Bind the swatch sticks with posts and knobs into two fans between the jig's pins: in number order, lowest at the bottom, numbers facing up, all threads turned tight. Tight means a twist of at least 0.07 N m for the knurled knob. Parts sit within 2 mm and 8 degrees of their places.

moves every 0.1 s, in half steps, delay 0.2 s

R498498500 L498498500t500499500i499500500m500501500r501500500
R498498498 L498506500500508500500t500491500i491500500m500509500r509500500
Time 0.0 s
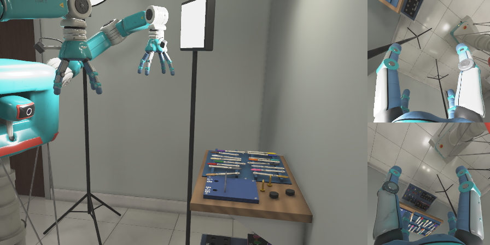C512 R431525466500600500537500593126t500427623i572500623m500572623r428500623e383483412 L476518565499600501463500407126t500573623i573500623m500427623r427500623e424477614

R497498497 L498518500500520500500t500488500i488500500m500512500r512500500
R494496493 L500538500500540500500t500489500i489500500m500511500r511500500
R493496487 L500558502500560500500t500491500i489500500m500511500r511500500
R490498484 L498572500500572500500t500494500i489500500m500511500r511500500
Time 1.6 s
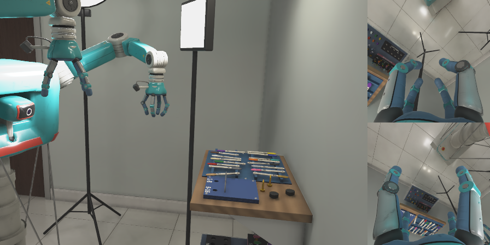C512 R427525456500600500537500593126t500427623i572500623m500572623r428500623e378483403 L476559565499600501402499521042t500532624i523500624m500477624r477500624e430490619

Lt500487499i495500499m500505499r505500499
Lt500496499i492500497m500508497r508500497
R497494503 L498494500t500486493i476500486m500524486r524500486
Lt500498500i497500499m500503499r503500499
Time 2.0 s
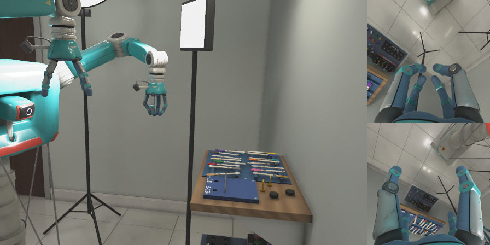C512 R427525456500600500537500593126t500427623i572500623m500572623r428500623e378483403 L476559565499600501402499521019t500518623i515500623m500485623r485500623e430490619

R498496500 Lt500489495i488500493m500512493r512500493
Lt500504504i509500505m500493504r491500505
Lt500499500i498500499m500503499r502500499
Lt500504503i508500504m500493503r492500504
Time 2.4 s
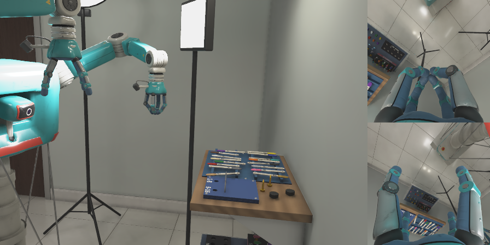C512 R427525456500600500537500593126t500427623i572500623m500572623r428500623e378483404 L476559565499600501402499521005t500511620i507500619m500492620r493500619e430490619

Lt500502502m500495502e502514508
Le505528513
Le507530513
Le506528511
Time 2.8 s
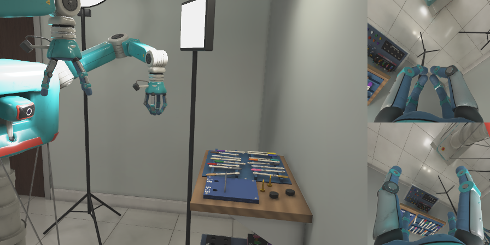C512 R427525456500600500537500593126t500427623i572500623m500572623r428500623e378483404 L476559565499600500402499521015t500514623i513500623m500487623r487500623e431493620

Le506528509
Le506530509
Le506530509
Le506528507
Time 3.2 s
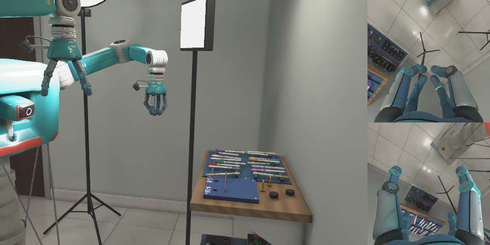C512 R427525456500600500537500593126t500427623i572500623m500572623r428500623e378483403 L476559565499600501402499521016t500515623i514500623m500486623r486500623e432499622

L496498501e505526505
Le507532505
Le507532505
Le509534502
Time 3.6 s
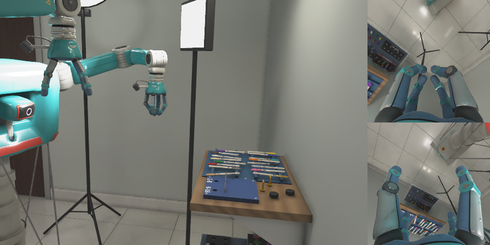C512 R427525456500600500537500593126t500427623i572500623m500572623r428500623e378483403 L476559565499600501402499521016t500515623i514500623m500486623r486500623e433506624

Le507532503
Le508534500
Le508538500
Le506534501
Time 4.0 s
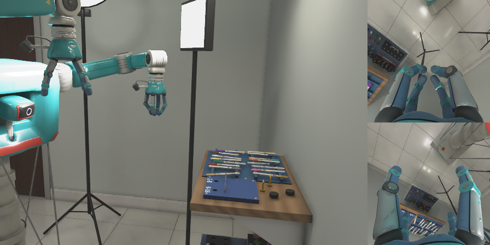C512 R427525456500600500537500593126t500427623i572500623m500572623r428500623e378483403 L476559565499600500402499521016t500515623i514500623m500486623r486500623e435513624

hold
hold
hold
B500500499
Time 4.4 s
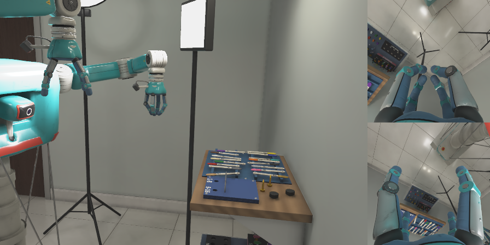C512 R427525456500600500537500593126t500427623i572500623m500572623r428500623e378483403 L476559565499600500402499521016t500515623i514500623m500486623r486500623e436517624

B500500495
B500500488
B500500479
B500499472
B500498466
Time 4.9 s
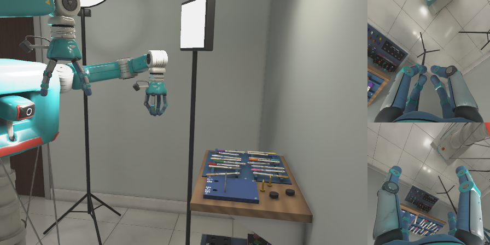C512 R426525455499600500539500592126t500427623i572500623m500572623r428500623e375483403 L477559563499600500403499522016t500515623i514500623m500486623r486500623e439517622

R498498498 L500498498 B499497459
B499496453
B500494447
B500493442
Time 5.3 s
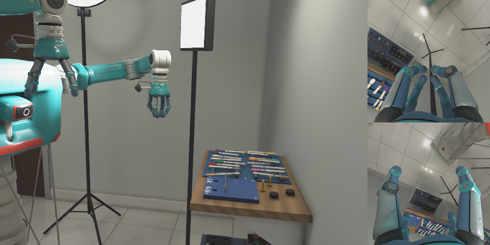C512 R419524447500600500549500587126t500427623i572500623m500572623r428500623e362483400 L482559549499600500406499533016t500515623i514500623m500486623r486500623e452517610

L502498498 B500491437
L500498500 B500489432
B500487428
R500498498 B501485423
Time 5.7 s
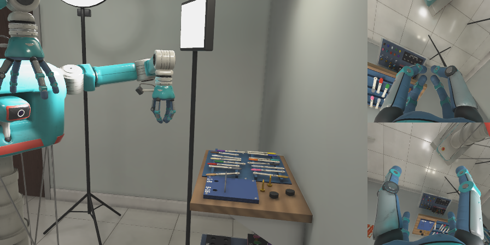C512 R407524435500600500564500577126t500427623i572500623m500572623r428500623e342483400 L487558524500600500413499549016t500515623i514500623m500486623r486500623e469517589

L500498498500502500500 B502482419
B502480421
B502477425
B502474426
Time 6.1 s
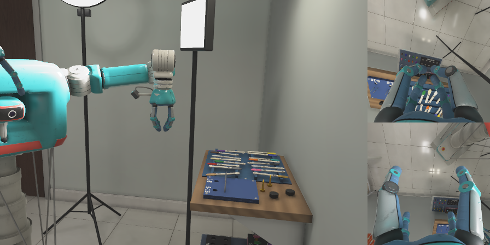C512 R387524423500600500580500560126t500427623i572500623m500572623r428500623e316483404 L486559490500600501428499569016t500515623i514500623m500486623r486500623e485517556

L498498500 B502471426
B501469427
B500466429
B500463431
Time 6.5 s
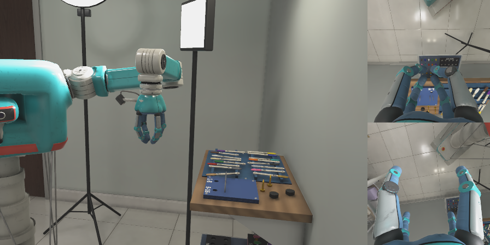C512 R366524414500600500593500538126t500427623i572500623m500572623r428500623e292483414 L478559454500600501447499585016t500515623i514500623m500486623r486500623e494517519

B500460433
B500458440
B500455449
R500498502 B500452456
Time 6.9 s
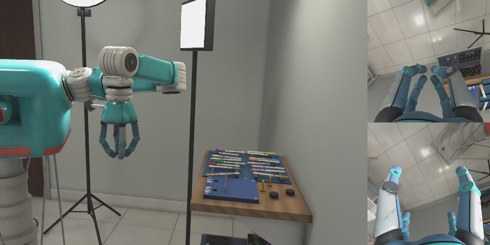C512 R343524411500600500599500513126t500427623i572500623m500572623r428500623e271483429 L461559422500600501470499595016t500515623i514500623m500486623r486500623e493517481

B499449461
B498447466
B497445472
L500498502 B497443477
